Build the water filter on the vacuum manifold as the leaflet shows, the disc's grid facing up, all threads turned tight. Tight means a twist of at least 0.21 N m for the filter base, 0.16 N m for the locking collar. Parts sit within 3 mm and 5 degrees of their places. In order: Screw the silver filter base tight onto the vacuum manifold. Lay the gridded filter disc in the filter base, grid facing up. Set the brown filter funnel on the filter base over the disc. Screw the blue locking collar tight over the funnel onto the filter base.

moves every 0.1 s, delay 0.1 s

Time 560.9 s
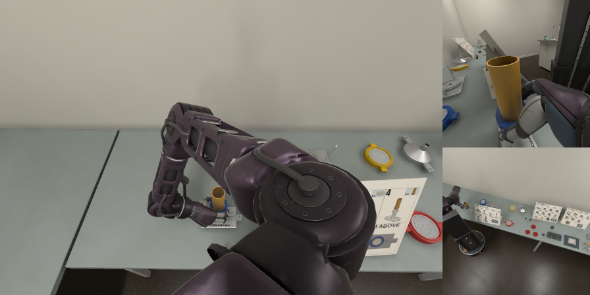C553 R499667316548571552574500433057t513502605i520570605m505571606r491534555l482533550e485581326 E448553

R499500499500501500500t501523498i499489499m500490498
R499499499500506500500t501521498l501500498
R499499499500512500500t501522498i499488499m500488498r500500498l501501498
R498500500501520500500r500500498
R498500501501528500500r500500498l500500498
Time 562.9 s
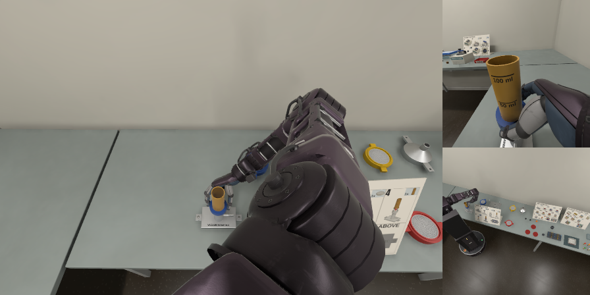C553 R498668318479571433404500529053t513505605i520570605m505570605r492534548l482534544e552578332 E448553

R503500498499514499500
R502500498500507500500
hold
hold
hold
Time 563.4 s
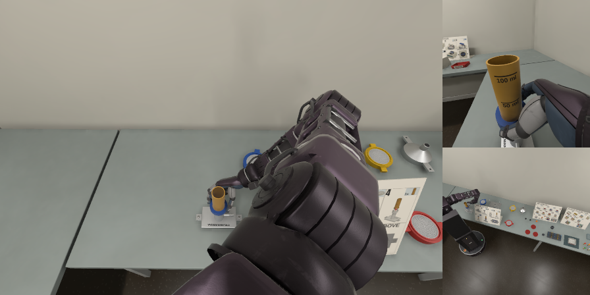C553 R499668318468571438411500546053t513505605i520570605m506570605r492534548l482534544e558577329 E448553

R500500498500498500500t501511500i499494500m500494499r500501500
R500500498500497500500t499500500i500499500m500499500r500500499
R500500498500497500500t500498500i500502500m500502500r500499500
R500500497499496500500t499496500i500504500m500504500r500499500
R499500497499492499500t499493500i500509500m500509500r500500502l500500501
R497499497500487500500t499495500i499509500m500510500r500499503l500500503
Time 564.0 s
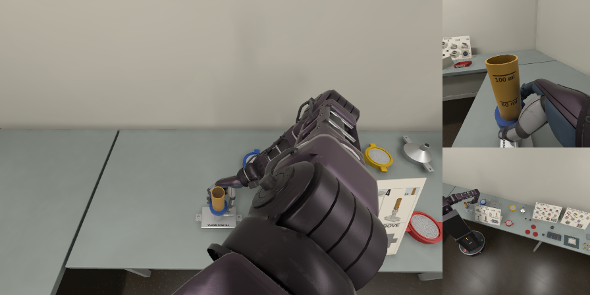C553 R499668318470571437410500543058t513502605i521573606m506573605r492534548l482534544e557577329 E448553

R496499498500480500500t500499500i499506500m500506500r500500506l500499502
R495499498500472500500i499501500m500501500l501498503
R494500498500462500500r500500502l501499503
R494500498499455500500r500500502l501499502
R494500498499451499500l500500502
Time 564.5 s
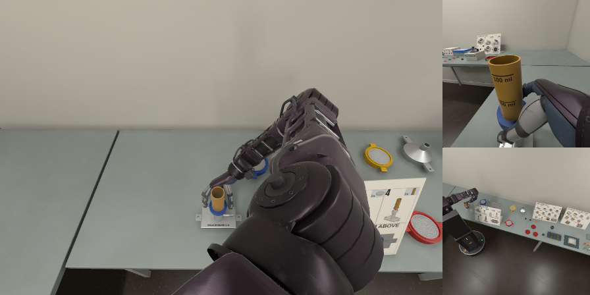C553 R498668318493571430401500510070t513499605i520581606m506581605r492534553l482533547e547579333 E448553

R494500496500448499500e437510507
R494499495500446500500r500500501e436508502
R494498494500446500500l500500501
R496499493500446500500
R498499492500446500500
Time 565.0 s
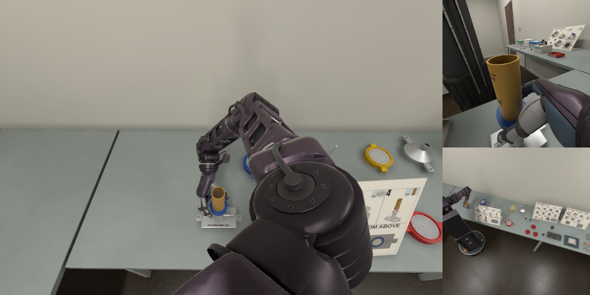C553 R498668317556571456438500421069t513499605i520581606m506580605r492534555l482532549e517584335 E448553

R499500491499446499500
R500500491499446499500
R501499491499450500500e461494489
R502499492499454500500
R502500493499461500500
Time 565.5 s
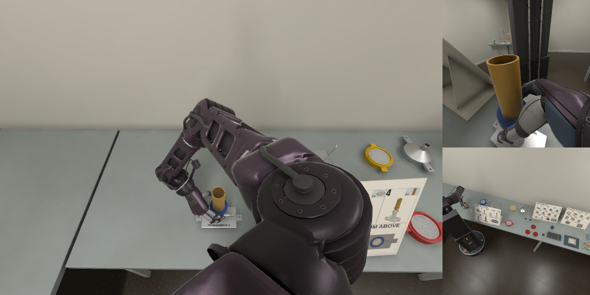C553 R499667316568570521529500404069t513499605i520581606m506580605r492534555l482532550e494583330 E448553

R502500495499468500500
R502500496500478500500
R502499497500486500500
R501499498500493500500
hold
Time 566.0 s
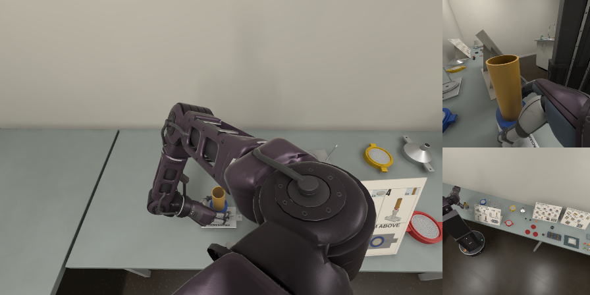C553 R499667316549570551572500431069t513499605i520581606m506580605r492534555l482532550e485581326 E448553

hold
Rt500504500i500496500m500495500
hold
Rm500495500
Rt500503500i500497500m500495500
Rt500503500i500496500m500495500
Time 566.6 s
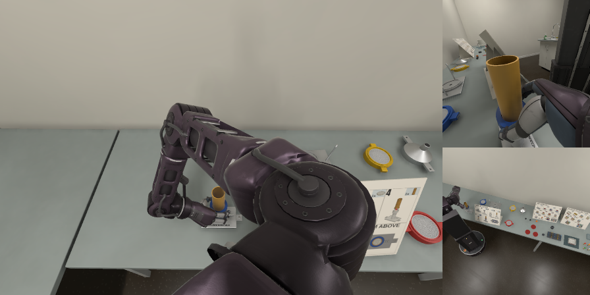C553 R499667316548570552574500433062t513502605i520577606m506576605r492534555l482532550e484581326 E448553

Rt500498500m500495500
Ri500496500m500495500
Ri500496500m499500500
hold
R499500499t500499500i500496500
Ri500499500
Rt500507500i500497499m500496499
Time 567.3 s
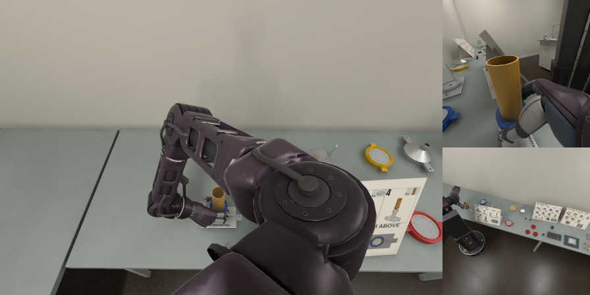C553 R499667316548570552574500432055t513503605i520570605m505571605r492534555l482532550e484581326 E448553

Rt501516500i499493499m500491498r500500498l500500498
Rt501522499i499490499m500489498l501500498
R499499499500501500500i499490499r500500497
R499499499500506500500t501521498i499488499m500488498l501501498
R499499500500512500500r500500498
R498500500500520500500r500500498l500500498
R497500501500529500500r500500498l500500498
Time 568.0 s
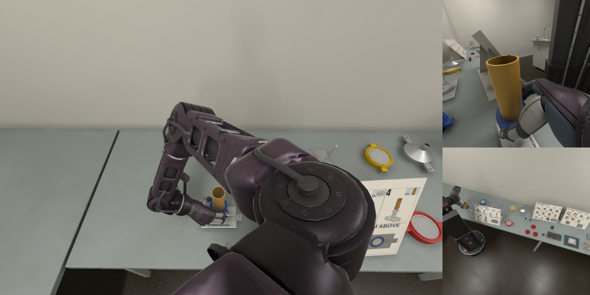C553 R499667316554570546565499424053t512504605i520569605m505570605r492534552l483533547e486581327 E448553

R497500502500538500500
R498500504501545500500t502521499r500500498l500500498
R498500504501549500500
R499500505500552500500
R501500505500553500500r499501499l500501499
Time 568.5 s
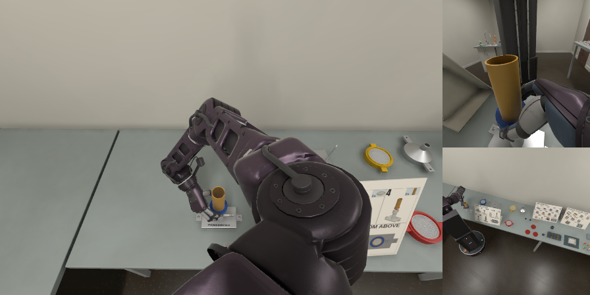C553 R498668316571570495494500400053t512504605i520568605m505569605r492533549l482533544e499584332 E448553

R502500505501553500500
R503500505501554500500
R505500504501553500500
R506500503500553500500r500501499l500501499e558489501
R506500501500553500500
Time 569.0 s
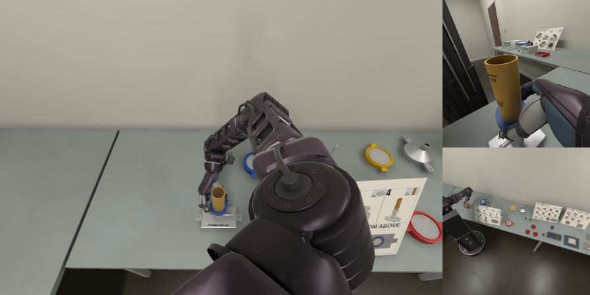C553 R498668317536570439414500449053t512504605i520569605m505569605r491534548l482534543e526584336 E448553

R506500500500550500500
R506500499500547499500
R506500498501540499500
R505500497501532499500
R504500497500522499500
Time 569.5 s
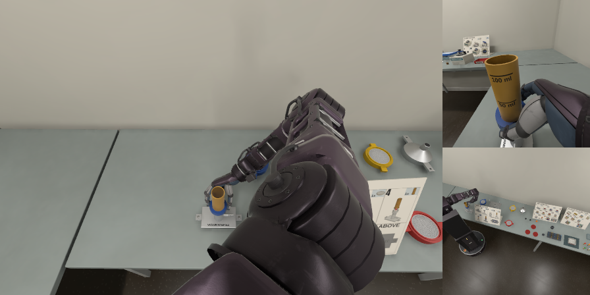C553 R498667318479571432404500529053t513504605i520569605m505570605r491535547l482535543e552578332 E448553

R503500497499514500500
R502500497500507500500
hold
hold
Rt502516499i499491499m500491498r500501500
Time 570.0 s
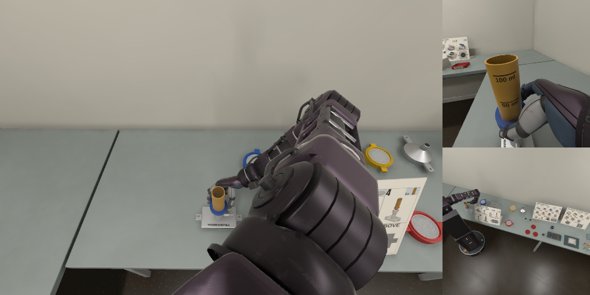C553 R499667318467571438412500547053t513504605i520569605m505570605r491535547l482535543e558577329 E448553

R501500497499497500500t500505500i500497500m500497500
Rt500499500i500501500m500501500r500499500
R500499497500496499500t499497500i500503500m500503500r500499500
R499499497500492499500t499495500i500504500m500504500
R498500497500487500500t500493500i499510500m500510500r500500503l501498502
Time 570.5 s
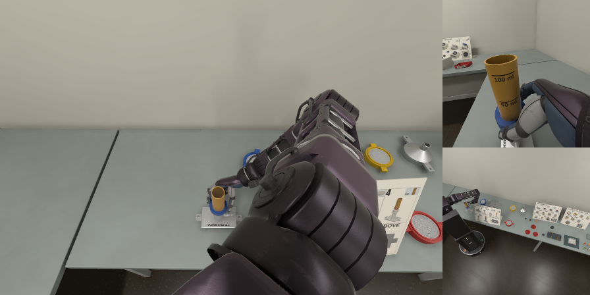C553 R499667318470571436410501543058t513502605i521573605m505573605r492535547l482535542e557577329 E448553

R496500497500479501500t500497500i499510500r500499503l500498505
R495500498500471500500i499505500m500505500r500499506l500499504
R494500498500462499500m500500499l500500502
R493500498500456499500i500498500m500499500l500500503
R493500497500451500500r500500502l500500502e442511510
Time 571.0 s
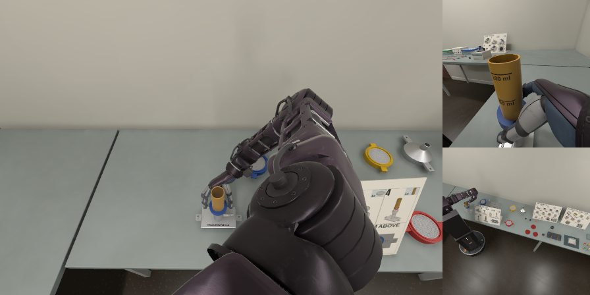C553 R498668317504571429400500495070t513498605i520581606m505581605r492534553l482533547e546579333 E448553

R494499496500447500500e437511506
R494499495500446500500r500500501l501500501
R495499494500446500500r500500501
R496499493500447500500
R497499492500447500500l500500501
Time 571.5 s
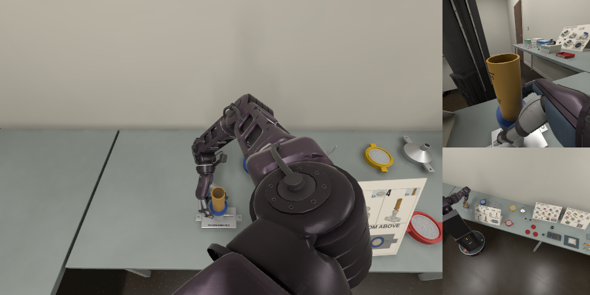C553 R498668317559571462446500416070t513498605i520580606m505580606r492534555l482533549e517584335 E448553

R499499491499446500500
R500499491499447500500e456495489
R501500491499449500500
R502500492499453500500
R503500493499460500500
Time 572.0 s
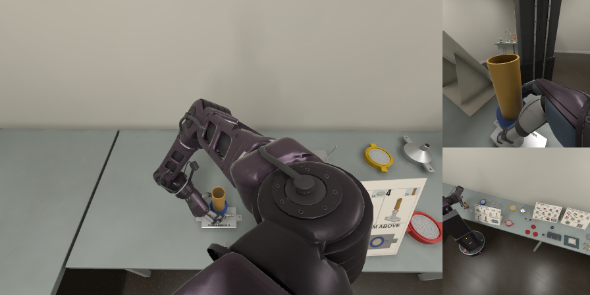C553 R499668316566571525536500407070t513498605i520580606m505580606r492534556l482533550e494583330 E448553

R503499495500468500500
R502499496500478500500
R501500497500486500500
R500500498500493500500
hold
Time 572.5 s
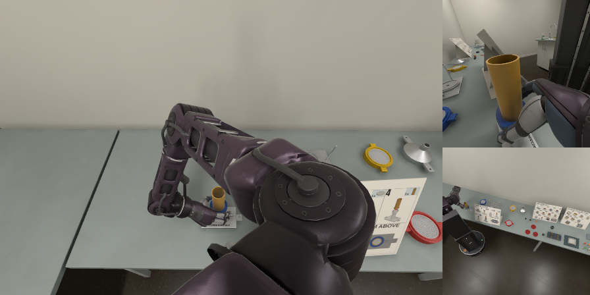C553 R499668316548571552573500432070t513498605i520580606m505580606r492534556l482533550e485582326 E448553

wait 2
Rt500503500i500496500m500495500
hold
Ri500496500
Rt500502500i500496500m500495500
Rt500502500i500496500m500495500
Ri500496500m500495500
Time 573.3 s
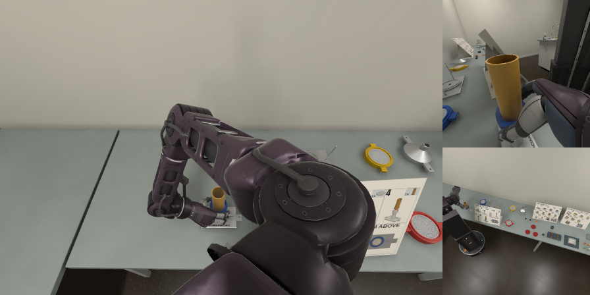C553 R499668316548571552573500432061t513501605i520575606m505575606r492534556l482533550e485582326 E448553

Rt500502500i500496500m500495500
Ri500496500m500500499
Rt500497500i500496500
Rt500503500i500499500m500497499
Rt500512500i500495500m500493499r500500498l500500498
Rt501521499i499491499m500489499
Rt501520499i499490499m500489498r500500497l501500498
Rt501520498i499489499m500488498l501501498
R500499499500503500500i499489499r500500498
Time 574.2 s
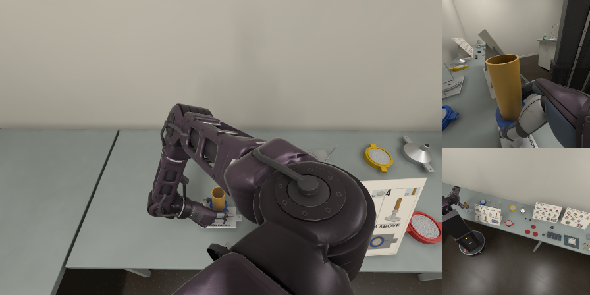C553 R499668316548571552573500432053t513504605i520570605m505570605r492534554l482533548e485582326 E448553

R499499499500508500500r500500498l500500498
R498500500500516500500t501521498r500500498l500500498
R497500501500524500500
R497500502500533500500r500500498l500500498
R498500503501542500500
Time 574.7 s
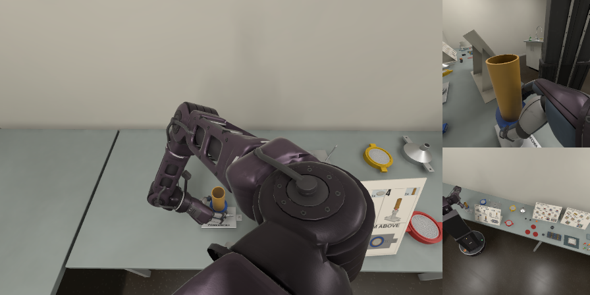C553 R499668316558571540557499418053t513504605i520569605m506570605r492533551l482534545e488582328 E448553

R498500504501548500500
R499500505500551500500r500501498l500501499
R500500505500553500500
R501500505501553500500
R503500504501553500500
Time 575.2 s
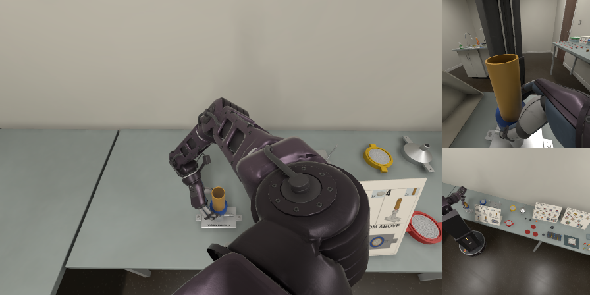C553 R498668316569570481474500403053t512504605i520569605m506570605r492534548l482534543e506585333 E448553

R504500504500552500500
R505500503500553500500t503521499m499488498r499501499l500501499e556491503
R506500502501553500500
R506500500501552500500
R506500499500550500500
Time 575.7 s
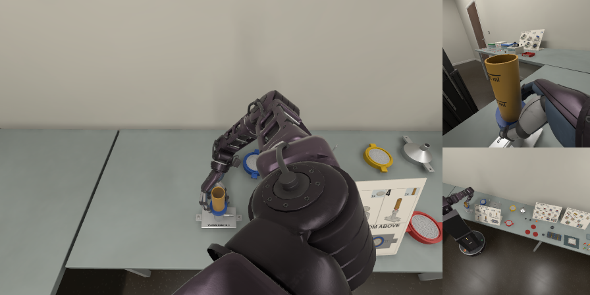C553 R498668317524571433406500466053t513504605i520569605m505570605r491535547l482535543e534582336 E448553

R506500499500544499500
R505500498500537499500
R504500497500527499500
R503500497500518499500
R502500497500510500500
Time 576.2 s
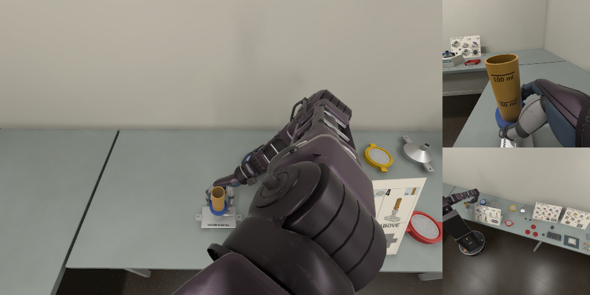C553 R499668318473571435408500538053t513504605i520569605m505570605r491535547l482536542e556578330 E448553

R502500497500505500500
hold
hold
R500500498500498499500t500515499i499492499m500491498r500501500
R500500498500497499500t500505500i500497500m500497500
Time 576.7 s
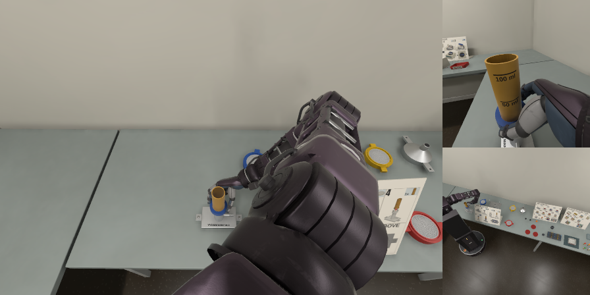C553 R499668318467571438412500547053t514505605i520570605m505570605r491535547l482536542e558578329 E448553

R500500497499496500500t500499500i500501500m500501500r500499500
R500500497499496500500t500497500i500503500m500503500r500499500
R500500497500492499500t500495500i500505500m500505500
R498500497500487500500t499493500i499509500m499510500r500500502l500499503
R496499497499480500500t499498500i499508500r500499505
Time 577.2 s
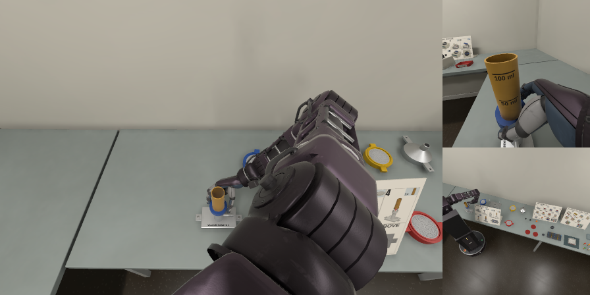C553 R499668318472571436409501541060t514501605i520574605m506574605r491535547l482536542e557578329 E448553

R495499498499471500500i500504500m500504500r500499504l500499504
R494500499500462500500l501498503
R494500498500455500500r500500504l501498503
R494500497500450500500
R494499496500448499500e438510507
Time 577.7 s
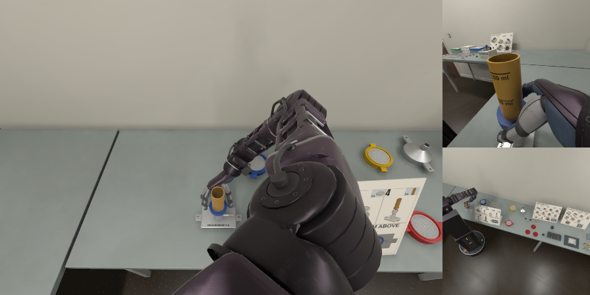C553 R498668317510571430401500486069t513499605i520581606m506581606r491534552l482533547e541581334 E448553

R494499495500446499500r500500502l500500501
R494499495500446500500r500500501l500500501
R496499493499447500500l500500501
R498499492499446500500
R499499491499446500500
